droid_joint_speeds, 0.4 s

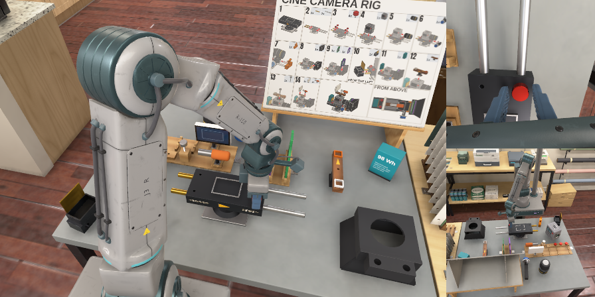R joints -10 16 -38 130 16 38 42, 391 -150 111, 0 0 -100, -99 -14 0, 34. Torso joints 580. Base. Camera -112 -196 795, 68 18 -71, 23 -97 -2

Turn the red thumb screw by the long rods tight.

[0.43, -0.07, 0.49, 0.00, -0.21, -0.04, -1.99, 0.69, 0.000, 0.000, 0.000, 0.000]
